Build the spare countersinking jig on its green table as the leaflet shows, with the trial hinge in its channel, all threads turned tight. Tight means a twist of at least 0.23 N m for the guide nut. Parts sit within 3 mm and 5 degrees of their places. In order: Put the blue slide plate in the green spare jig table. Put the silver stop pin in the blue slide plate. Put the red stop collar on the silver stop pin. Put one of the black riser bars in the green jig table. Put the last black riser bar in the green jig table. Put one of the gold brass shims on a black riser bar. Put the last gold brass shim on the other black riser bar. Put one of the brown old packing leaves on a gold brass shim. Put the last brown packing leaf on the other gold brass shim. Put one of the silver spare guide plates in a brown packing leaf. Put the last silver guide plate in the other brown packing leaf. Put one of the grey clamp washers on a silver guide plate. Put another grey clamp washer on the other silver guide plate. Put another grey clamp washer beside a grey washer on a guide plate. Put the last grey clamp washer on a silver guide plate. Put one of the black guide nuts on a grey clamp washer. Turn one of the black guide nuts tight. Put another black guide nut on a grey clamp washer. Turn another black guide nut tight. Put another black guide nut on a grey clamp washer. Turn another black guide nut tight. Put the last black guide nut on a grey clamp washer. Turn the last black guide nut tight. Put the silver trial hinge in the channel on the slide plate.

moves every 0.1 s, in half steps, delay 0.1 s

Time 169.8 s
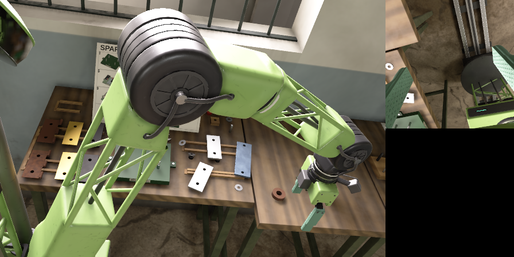C543 R597688384500600500499500400104e499571354

hold
R492492496500496500500
R477482491500492500500
R457466484498484502500
R441454477498476504500
R428446472498472504500
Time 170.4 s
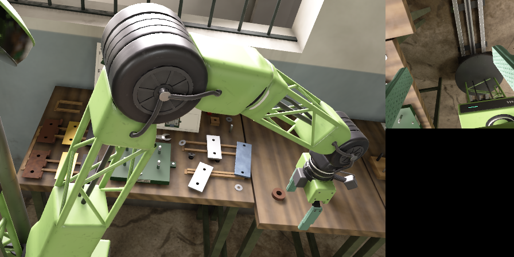C543 R591683382499600499508499400104e494569353

R420440469498470504500
R420438469498468504500
R418438467498468504500
R418438467498468504500
R418436469498468506500
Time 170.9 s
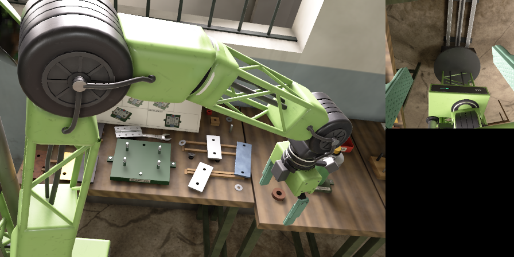C543 R570667373497600498536499407104e470563345

R420438469498468506500
R420438469498468506500
R418438469498470506500
R418438469500470506500
R422442470500470506500
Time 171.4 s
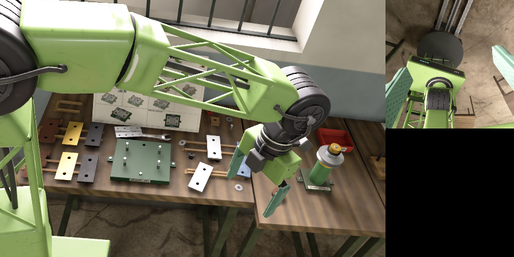C543 R548650364494600495561500421104e446561338

R428446472498472506500
R449460481498480504500
R473478490500490504500
R494494496500496502500
hold
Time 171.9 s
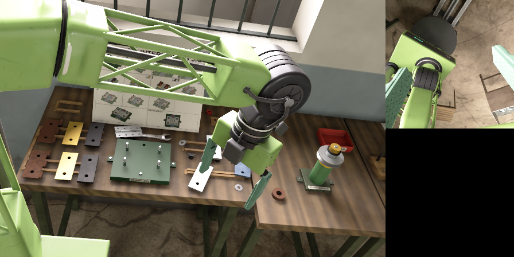C543 R535640359492599494575502434104e429561334

hold
hold
hold
B500500503
B499500510
B498500520
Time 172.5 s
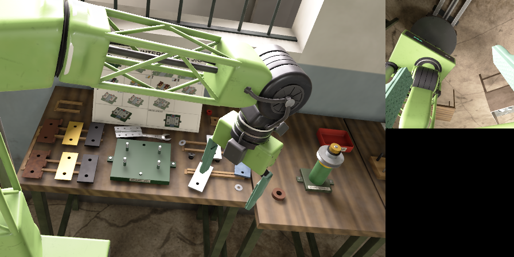C543 R535640359492599494575502434104e429561334

B498500531
B497500541
B496500550
B496500559
B495501566
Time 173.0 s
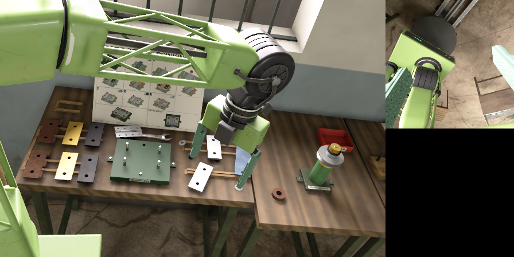C543 R530640372492599493583502444104e429561334

B495501571
B494501575
B494502579
B494502581
B494502581
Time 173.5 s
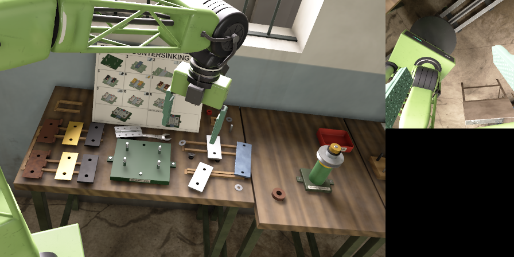C543 R514640399495599491595502468104e426561335

B495503580
B495503578
B495503575
B495503570
B496503563
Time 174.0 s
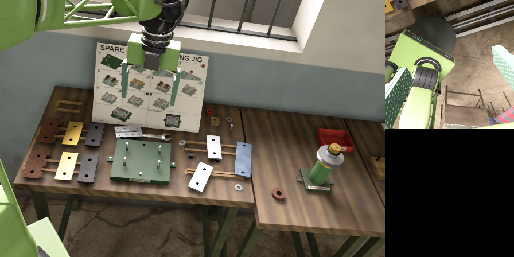C543 R489640422498599490600502497104e424561336

B497503556
B498502548
B498502539
B499502529
B499501518
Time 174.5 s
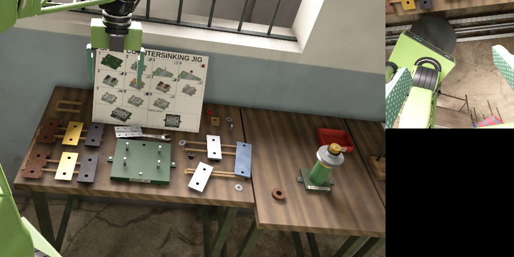C543 R469640434500599490599502516104e422561337

B499500508
hold
hold
hold
hold
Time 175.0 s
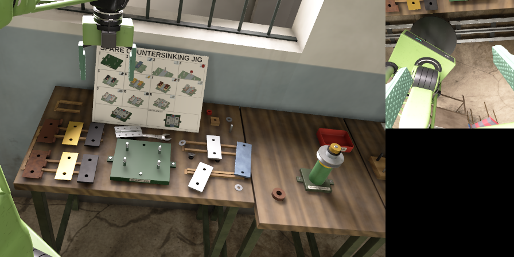C543 R465640436500599490598502520104e421561337

hold
R514512503500502500461
R533526508
R553542515502504500500
R559546515502506498500
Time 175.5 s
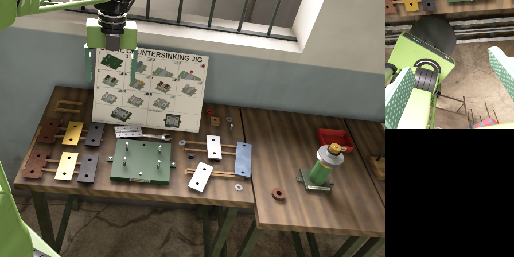C543 R468643437500599490598502519088e422561339

R541532508
R516512503500502500500
hold
hold
hold
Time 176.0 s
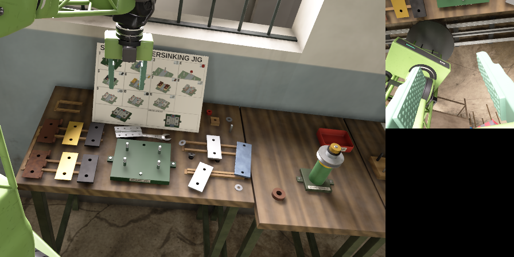C543 R477649439499600491599502516065e424561345

hold
R507510514502502500508
R516524529
R527540549500504498500
R538552560502506498500
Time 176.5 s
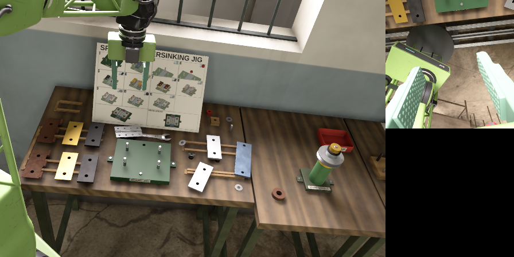C543 R479653443500600491599502515065e426561348

R550560561502506500500
R561564551502506500500
R572566536502506498500
R581564521504508498500
R585562513504508500500
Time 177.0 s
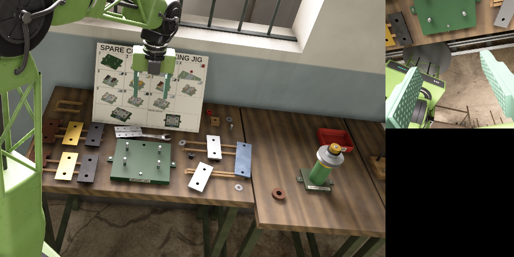C543 R494669456500600492600501509073e437562368

R587562509504506498500
R587562507502506498500
R587560507502506498500
R589560509502506498500
R587560507502506498500
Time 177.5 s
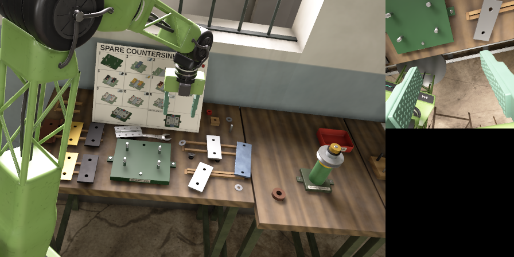C543 R517686459500600494600501503073e452566382

R587562507502506498500
R587562507504508498500
R587560507504508498500
R587560507502506498500
R587562509502506500500
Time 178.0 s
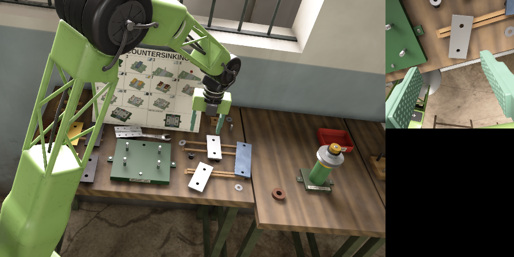C543 R540702461500600497600500496073e471573395

R587562509502506500500
R587562507502506498500
R587560507502506498500
R587560507504506498500
R587560509504508498500
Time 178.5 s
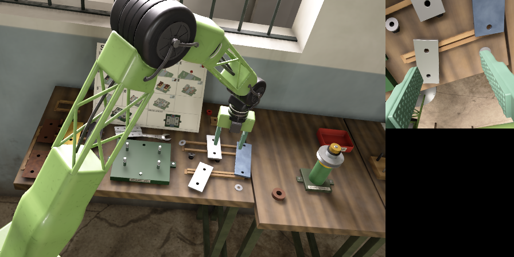C543 R563719464500600498600500490073e491583405

R579556507502508498500
R570550506502506498500
R552538505502504498500
R534524504502504500500
R516510503
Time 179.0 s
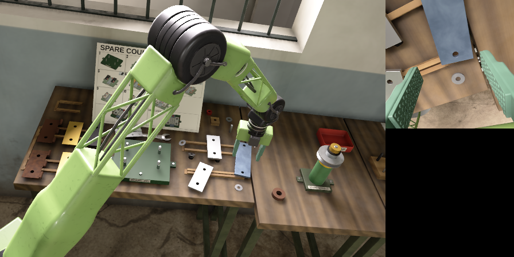C543 R581732466500600500599500485073e509595411

hold
hold
hold
R501508510
R503520524
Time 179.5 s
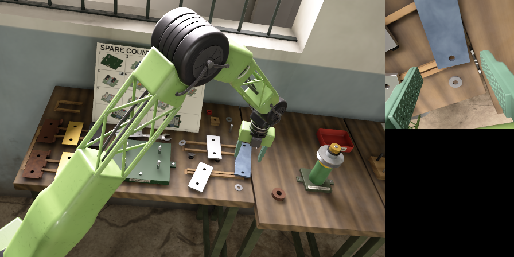C543 R582732466500600501599500484073e510596412

R506534540
R509540548
R507546548
R506548540
R503540522500500500500
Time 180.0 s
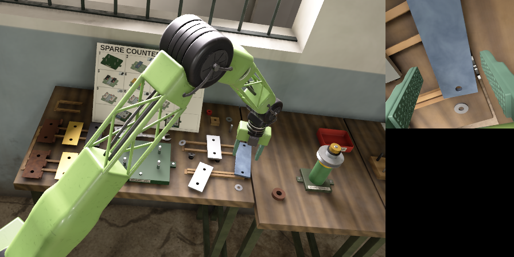C543 R584742477500600500599500484073e515603420

R502532508
R500522500
R500516502
R500508500
R500504500
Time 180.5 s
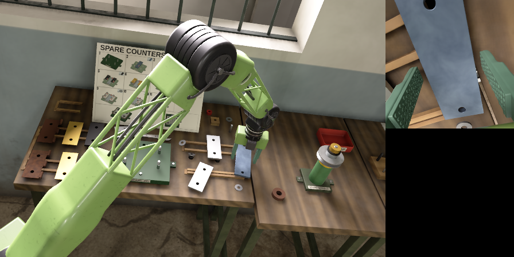C543 R584749479500600500599500484073e518608424

hold
hold
hold
R500500500500500500472
hold
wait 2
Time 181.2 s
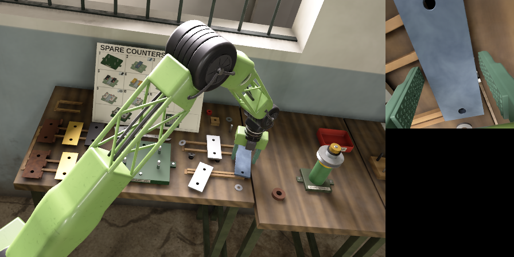C543 R584750479500600500599500484059e518608425

hold
hold
R500496500
R500480500
R498458500
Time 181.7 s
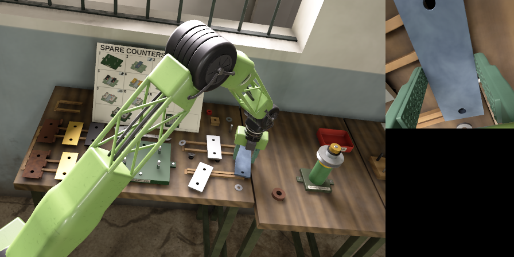C543 R584750479500600500599500484058e518608425

R492428498
R480414497
R448432493500498500500
R415462489
R397486488500496500500
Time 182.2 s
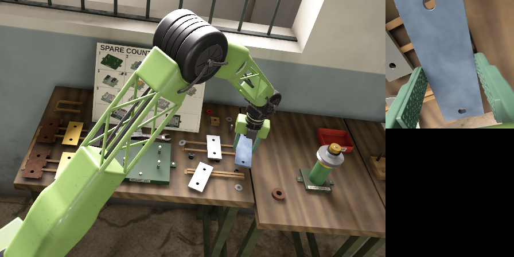C543 R579734478500600500599500485058e509599419

R393492486500494500500
R391496486498494500500
R393496486498496500500
R393496486500494502500
R393496484500494502500
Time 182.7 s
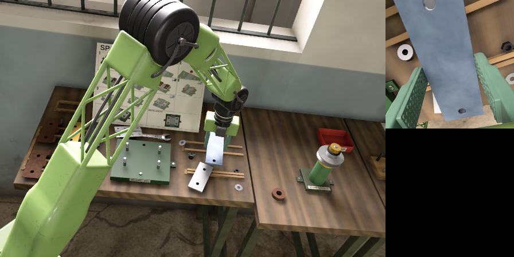C543 R548733474501600500599499489058e489587415

R393496484500494500500
R393496486500494500500
R393496486500494502500
R393496486500494502500
R393496486
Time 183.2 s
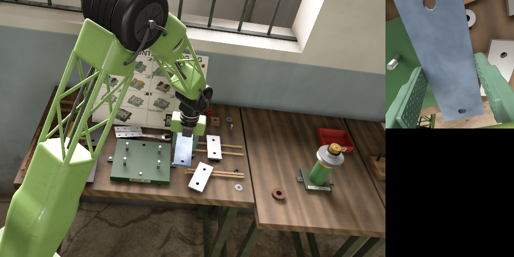C543 R522733470501600500600499494058e476580412

R393496486500496500500
R401496488500494502500
R411496489500494502500
R437500492498496502500
R460504496500496500500
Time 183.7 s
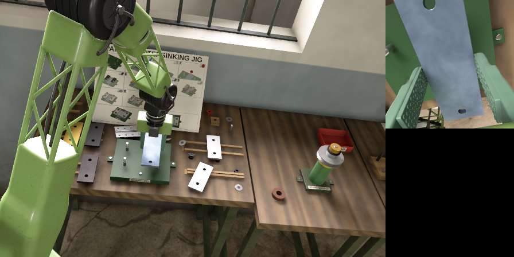C543 R495733466500600500600500499058e461575408

R484504499
R494498498
hold
hold
R500512502
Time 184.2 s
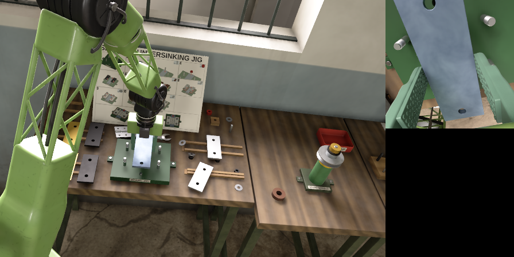C543 R490734465500600500600500501058e459574409

R500528502
R500540500
R500542498
R500534500
R500520500
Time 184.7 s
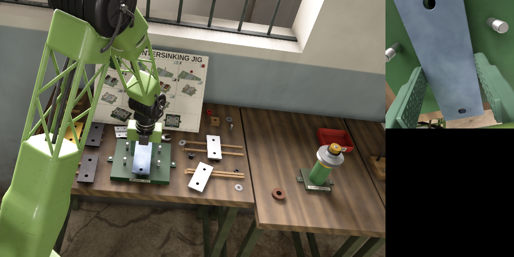C543 R490743465500600500600500501058e463578415

R500510498
R500508500
R500506500
R500504500
hold
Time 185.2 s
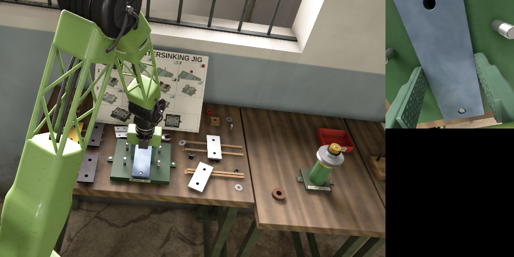C543 R490747465500600500600500501058e465580419

hold
R500504500500502500510
R500504500500502500506
R500504500500500500500
hold
R500498502
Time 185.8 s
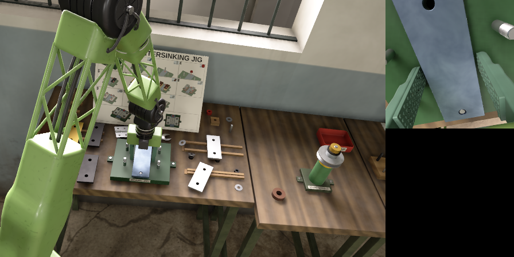C543 R490747465500600500600500500064e465581420

R500480502
R502460502
R516438507
R537432520
R564452534500494500500
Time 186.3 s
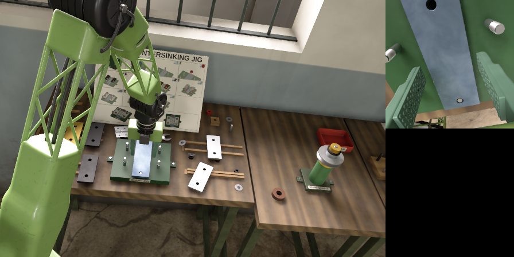C543 R492740466500600500600500500064e462577414

R587482547500488500500
R599500556498480500500
R599500554500474500500
R597500554500470500500
R599502554500470498500
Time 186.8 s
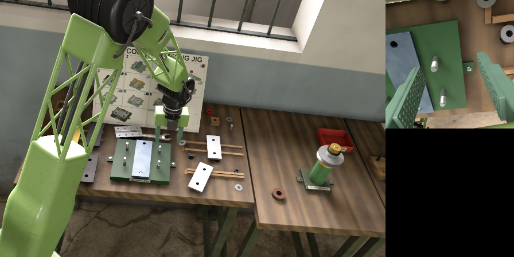C543 R513733478499600500599501514064e472581417

R599502554502470498500
R597500552502470500500
R597500552500470500500
R597502554500472498500
R597502554502472498500
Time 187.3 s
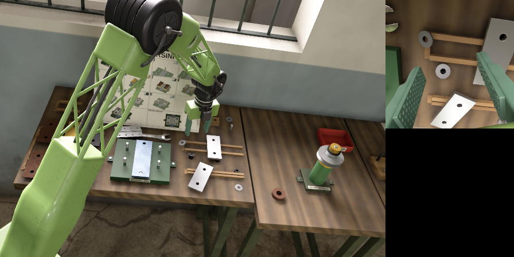C543 R539733493499600499591501541064e487591427

R599502554502472498500
R599500552500470498500
R595500553500470498500
R591502551502472500500
R583502545502472500500
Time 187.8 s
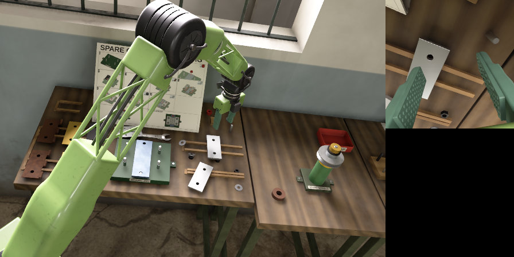C543 R565733508500600499577501564064e502605436

R560506533500476498500
R535508520500484498500
R517504509502492498500
R506502502
hold
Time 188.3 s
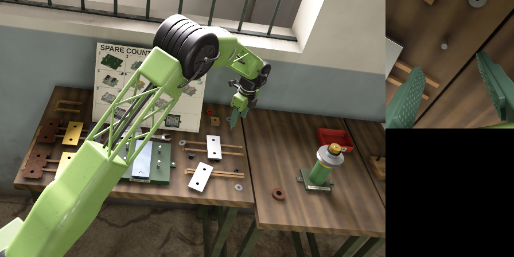C543 R579734515500600500564500577064e511614441

R500502500500500500500
R498502500500500500461
R492512504
R484526509
R482536509
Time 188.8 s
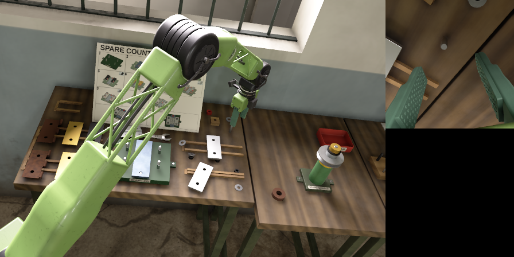C543 R578735516500600500564500577056e511614442

R484536507
R490534507
R494536504
R498532500
R498526500
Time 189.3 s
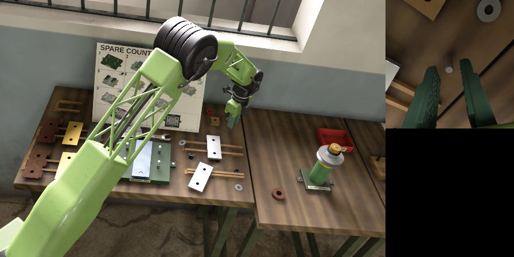C543 R575745518500600500564500577025e511618445

R500514500
hold
hold
hold
R500500500500500500474
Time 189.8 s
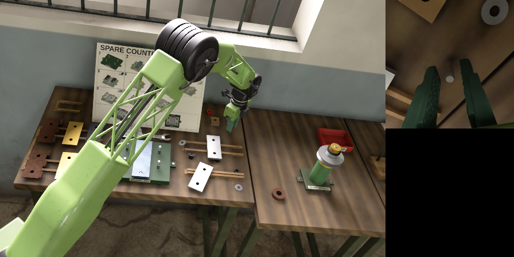C543 R575748517500600500564500577025e512619446

hold
hold
hold
hold
hold
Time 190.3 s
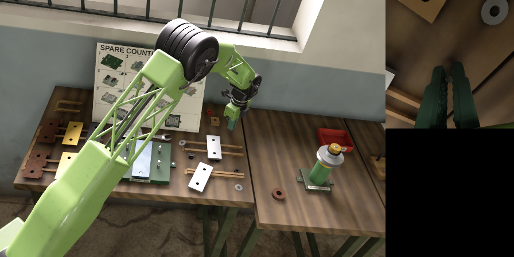C543 R575748517500600500564500577008e512619446

R500498500
R500482500
R498462500
R494438498
R486428495
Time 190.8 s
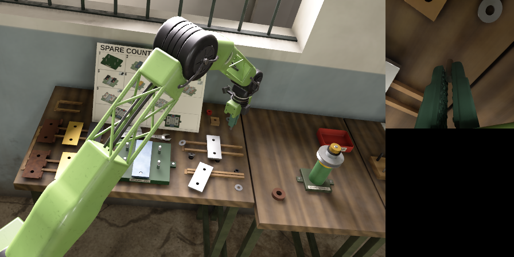C543 R575743517500600500564500577008e511617445

R455442483
R422468470
R406486463
R404494459
R402500462
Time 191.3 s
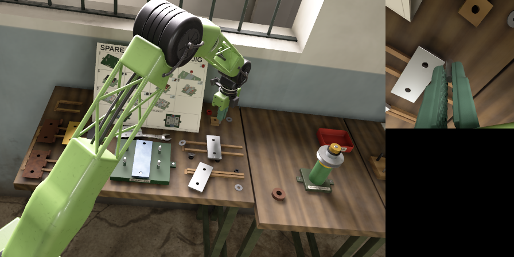C543 R558732511501600500564499577008e499604438

R402500462
R402500460
R402500462
R402500462
R402498462
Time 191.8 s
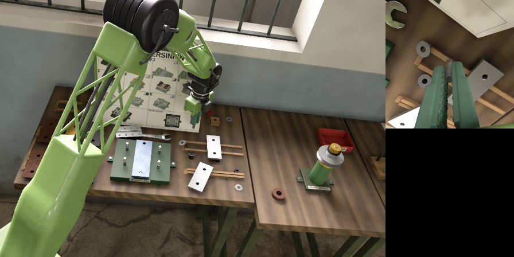C543 R529733499501600500564499577008e481590429

R404498461
R404500461
R402500462
R404498461
R410500465
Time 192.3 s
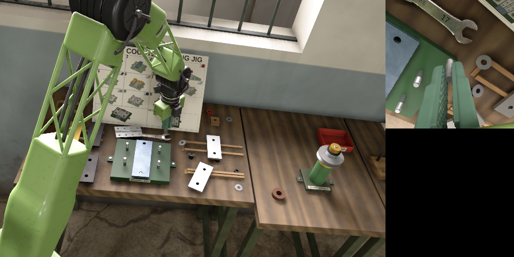C543 R506732489501600500564499577008e469583423

R422500468
R443504477
R463506486
R484506493
hold
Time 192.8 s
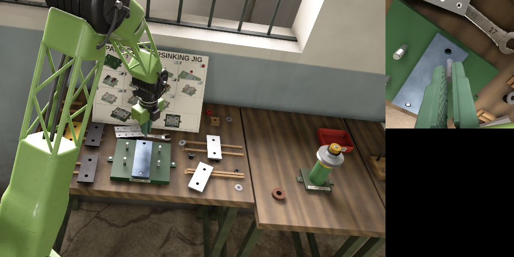C543 R490733483501600500564500577008e459579419

hold
hold
R500518500
R500536500
R502542502
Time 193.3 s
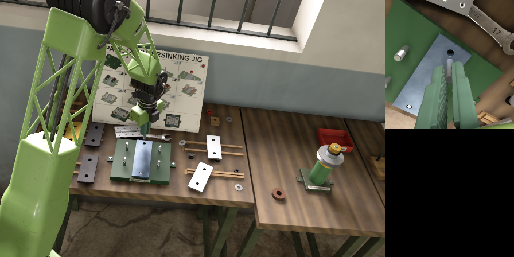C543 R490736483500600500564500577008e460579420

R500532500
R500522500
R500514500
R500508498
R500508500
